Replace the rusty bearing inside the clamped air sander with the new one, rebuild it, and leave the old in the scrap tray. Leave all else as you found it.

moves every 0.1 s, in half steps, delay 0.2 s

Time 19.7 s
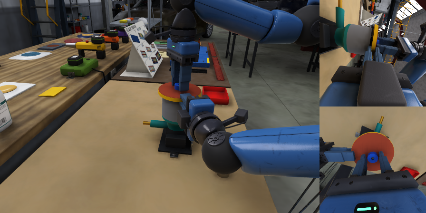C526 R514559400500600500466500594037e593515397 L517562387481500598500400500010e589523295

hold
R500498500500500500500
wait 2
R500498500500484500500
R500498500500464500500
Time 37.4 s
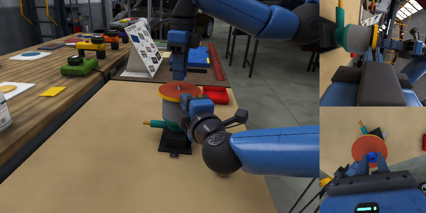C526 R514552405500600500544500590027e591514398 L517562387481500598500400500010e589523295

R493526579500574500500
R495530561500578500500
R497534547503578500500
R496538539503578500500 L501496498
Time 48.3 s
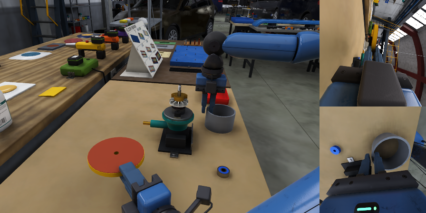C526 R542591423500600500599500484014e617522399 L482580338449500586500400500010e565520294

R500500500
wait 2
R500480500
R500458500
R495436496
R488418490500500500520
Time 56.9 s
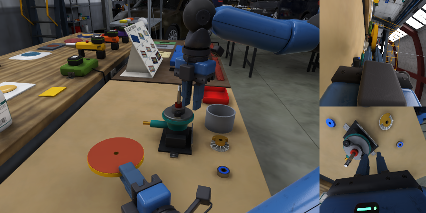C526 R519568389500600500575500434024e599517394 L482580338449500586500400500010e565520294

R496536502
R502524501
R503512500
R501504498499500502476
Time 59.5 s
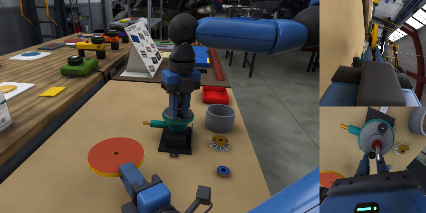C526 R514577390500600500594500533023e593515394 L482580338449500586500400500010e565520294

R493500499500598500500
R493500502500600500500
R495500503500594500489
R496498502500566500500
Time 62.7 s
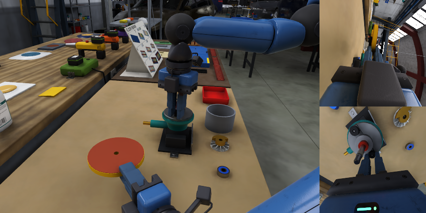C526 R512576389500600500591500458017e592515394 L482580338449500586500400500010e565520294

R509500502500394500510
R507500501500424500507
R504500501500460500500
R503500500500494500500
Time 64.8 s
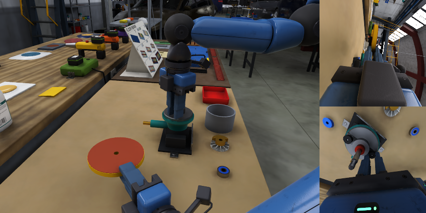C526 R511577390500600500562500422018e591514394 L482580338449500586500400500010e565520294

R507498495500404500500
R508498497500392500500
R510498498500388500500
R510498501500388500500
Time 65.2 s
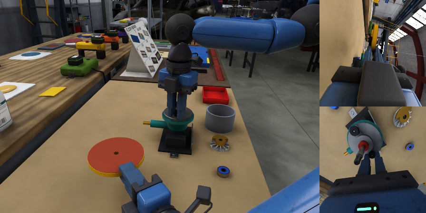C526 R512577390500600500591500458018e592515394 L482580338449500586500400500010e565520294

R510498501500394500510
R507498501500424500506
R504498501500460500500
R503498500500494500500
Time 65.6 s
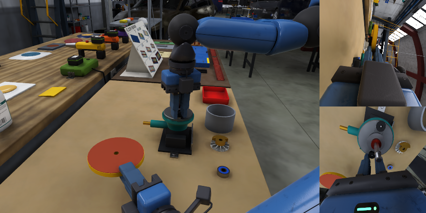C526 R514577389500600500592500539018e594515394 L482580338449500586500400500010e565520294

R500500500500524500500
R496500499500562500500
R491500498500596500500
R491500498500610500500
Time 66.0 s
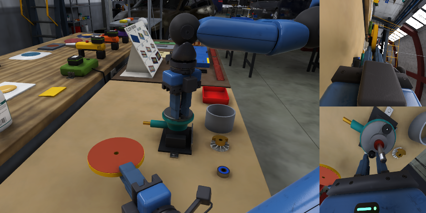C526 R514576390500600500588500547024e594516394 L482580338449500586500400500010e565520294

R492500501500612500500
R492500503500612500500
R493498505500606500488
R495498503500576500500
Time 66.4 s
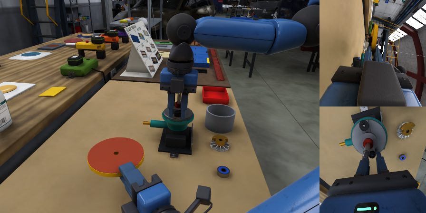C526 R512577389500600500596500470024e592515394 L482580338449500586500400500010e565520294

R499498502500540500500
R500500500500506500500
R501500498500476500500
R505500497500436500500
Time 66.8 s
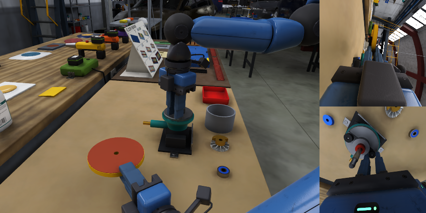C526 R511576390500600500564500423017e591514394 L482580338449500586500400500010e565520294

R508500497500404500500
R510500498500392500500
R510500498500388500500
R510500501500388500500
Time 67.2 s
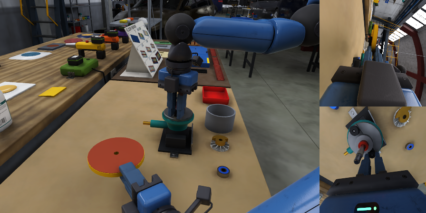C526 R512576389500600500591500458017e592515394 L482580338449500586500400500010e565520294

R509500502500394500510
R507500504500424500507
R504500501500460500500
R502500501500494500500
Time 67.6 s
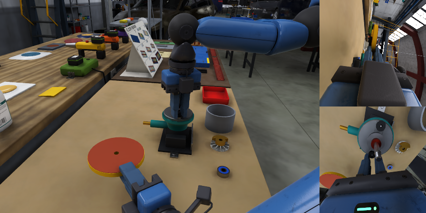C526 R514576389500600500592500539017e594515394 L482580338449500586500400500010e565520294

R498500499500524500500
R496498499500562500500
R493498496500596500500
R491500498500610500500
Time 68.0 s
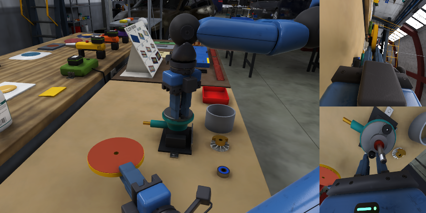C526 R514577390500600500588500547024e594516394 L482580338449500586500400500010e565520294

R492500501500612500500
R492500503500612500500
R493498505500606500488
R495498503500576500500
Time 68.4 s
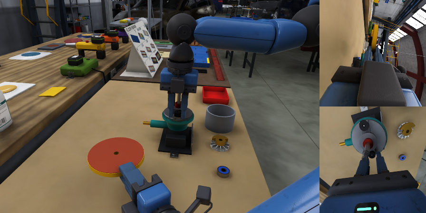C526 R512577389500600500596500471024e592515394 L482580338449500586500400500010e565520294

R497498503500540500500
R500500500500506500500
R501500498500476500500
R505500497500436500500
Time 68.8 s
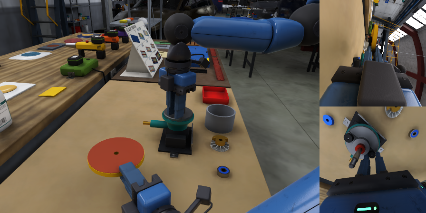C526 R511576390500600500564500423018e591514394 L482580338449500586500400500010e565520294

R507500495500404500500
R508500497500392500500
R510500498500390500500
R510500501500388500500
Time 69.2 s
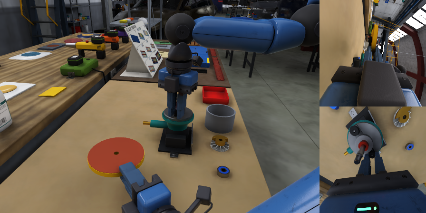C526 R512576389500600500591500458017e592515394 L482580338449500586500400500010e565520294

R510500501500394500510
R507500501500424500507
R504500501500460500500
R503500500500494500500
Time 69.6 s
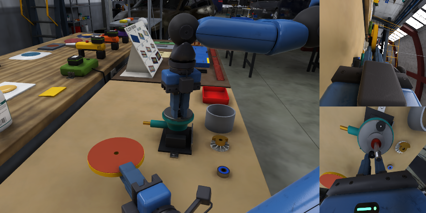C526 R514576389500600500592500539017e594515394 L482580338449500586500400500010e565520294

R498500499500522500500
R494498498500562500500
R491498498500596500500
R492498501500610500500
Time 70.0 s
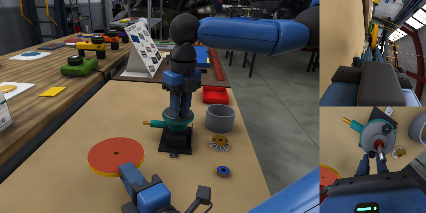C526 R514577389500600500588500547024e594516394 L482580338449500586500400500010e565520294

R492500501499612502500
R492500503499612502500
R493500505500606500488
R495498503500576500500
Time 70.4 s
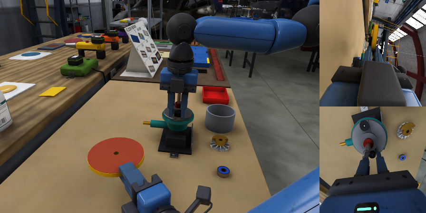C526 R512576389500600500596500471024e592515394 L482580338449500586500400500010e565520294

R497498503500542500500
R499500502500518500500
R500500500
hold
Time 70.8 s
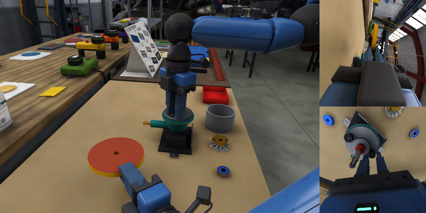C526 R511576390500600500563500423019e591514394 L482580338449500586500400500010e565520294

hold
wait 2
R501500498500488500500
R501500498500470500500
R505500497500436500500
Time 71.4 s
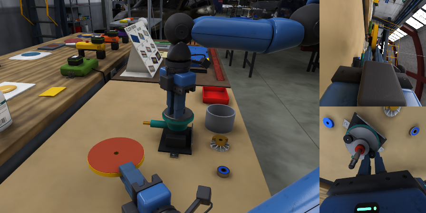C526 R511576390500600500562500421017e591514394 L482580338449500586500400500010e565520294

R507500495500404500500
R508500497500392500500
R510500498500390500500
R510500501500388500500
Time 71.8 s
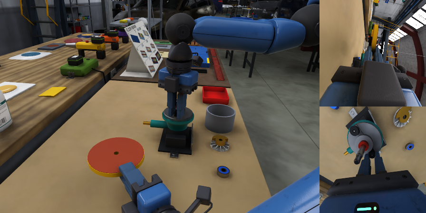C526 R512576389500600500591500458017e592515394 L482580338449500586500400500010e565520294

R510500501500394500510
R507500501500424500507
R504500501500460500500
R503500500500494500500
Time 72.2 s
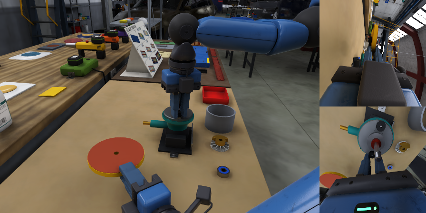C526 R514576389500600500592500539017e594515394 L482580338449500586500400500010e565520294

R498498499500524500500
R494498498500562500500
R491500498500596500500
R492500501500610500500
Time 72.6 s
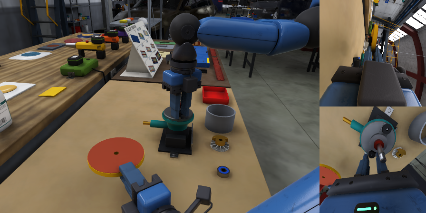C526 R514576389500600500588500547024e594516394 L482580338449500586500400500010e565520294

R492498501500612500500
R492500503500612500500
R493500505500606500488
R496498505500576500500
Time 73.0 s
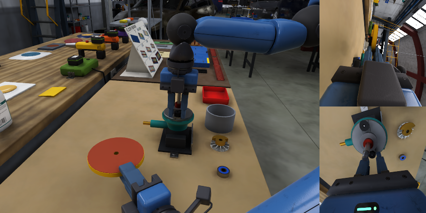C526 R512576389500600500596500471024e592515394 L482580338449500586500400500010e565520294

R497498503500540500500
R500500500500506500500
R501500498500476500500
R504500495500436500500
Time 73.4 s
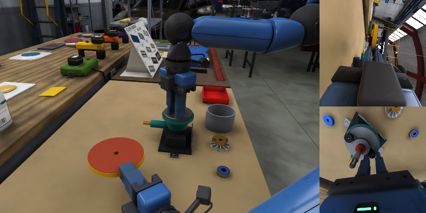C526 R511576390500600500564500423018e591514394 L482580338449500586500400500010e565520294

R507500495500404500500
R508500497500392500500
R510500498500390500500
R511500499500388500500
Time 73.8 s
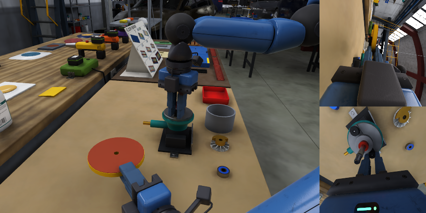C526 R512576390500600500591500458017e592515394 L482580338449500586500400500010e565520294

R510500501500392500510
R507500501500424500507
R504500501498462499500
R503500500498494499500
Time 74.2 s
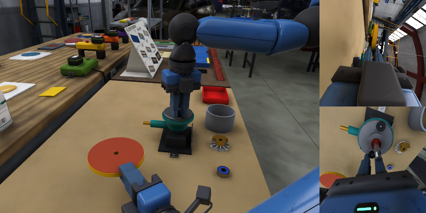C526 R514576390500600500592500539017e594516394 L482580338449500586500400500010e565520294

R498500499500522500500
R494498498500562500500
R491498498500596500500
R490498499500610500500
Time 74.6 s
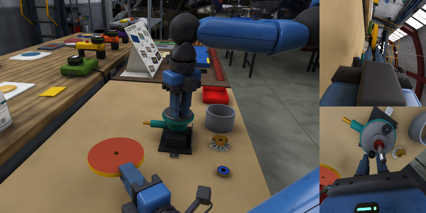C526 R514576389500600500588500547024e594516394 L482580338449500586500400500010e565520294

R492500501500612500500
R495500503500612500500
R493500505500606500488
R495498503500576500500
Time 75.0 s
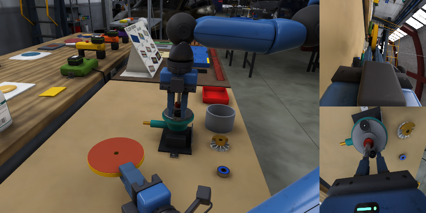C526 R512576389500600500596500471024e592515394 L482580338449500586500400500010e565520294

R497498503500540500500
R500500500500506500500
R501500498500476500500
R505500497500438500500
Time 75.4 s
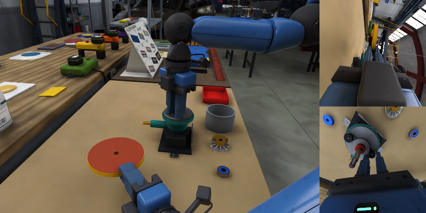C526 R511576390500600500564500423018e591514394 L482580338449500586500400500010e565520294

R507500495500404500494
R508500497500390500500
R510500498500388500500
R510500501500388500500
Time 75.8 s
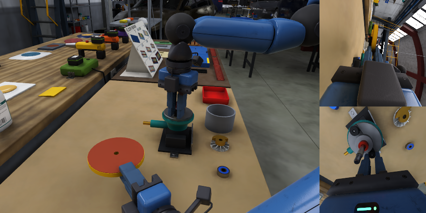C526 R512576389500600500591500458018e592515394 L482580338449500586500400500010e565520294

R509500502500394500510
R506500502500424500506
R504500501500460500500
R502500501500494500500
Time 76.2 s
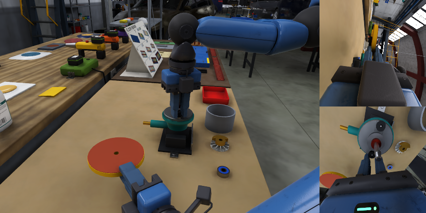C526 R514576389500600500592500539018e594515394 L482580338449500586500400500010e565520294

R498500499500524500500
R494498498500562500500
R493498496500596500500
R491500498500610500500
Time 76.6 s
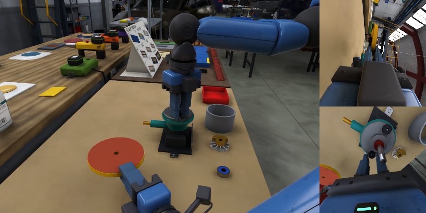C526 R514576390500600500588500547024e594516394 L482580338449500586500400500010e565520294

R492500501500612500500
R493498505500612500500
R493500505500606500488
R495500503500576500500
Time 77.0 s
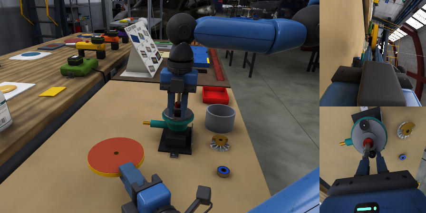C526 R512576389500600500596500471024e592515394 L482580338449500586500400500010e565520294

R497498503500542500500
R499498502500516500500
R500500500500504500500
hold
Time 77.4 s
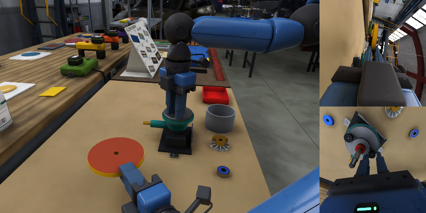C526 R511576390500600500563500423024e591514394 L482580338449500586500400500010e565520294

hold
hold
hold
hold
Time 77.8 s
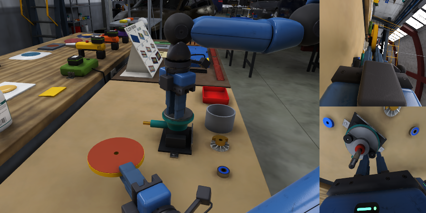C526 R511576390500600500562500421019e591514394 L482580338449500586500400500010e565520294

hold
R501498498500488500500
R501498498500470500500
R505498497500438500500
R508498497500406500500
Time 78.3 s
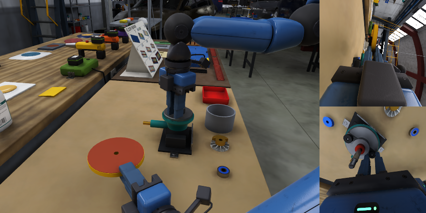C526 R511576390500600500565500424018e591514394 L482580338449500586500400500010e565520294

R510498498500392500500
R510498498500388500500
R510498501500388500500
R509498502500394500510
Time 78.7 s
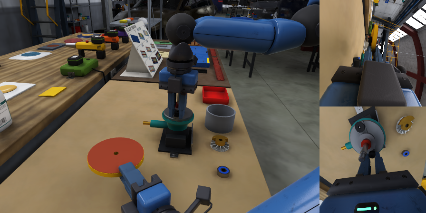C526 R512576389500600500597500477018e592515394 L482580338449500586500400500010e565520294

R507498504500424500506
R504498501500460500500
R502498501500494500500
R500500500500524500500
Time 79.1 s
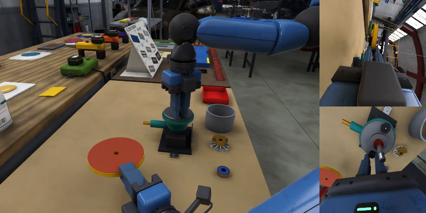C526 R514576389500600500587500549018e594516394 L482580338449500586500400500010e565520294

R496500499500562500500
R493500496500594500500
R491500498500610500500
R492498501500612500500
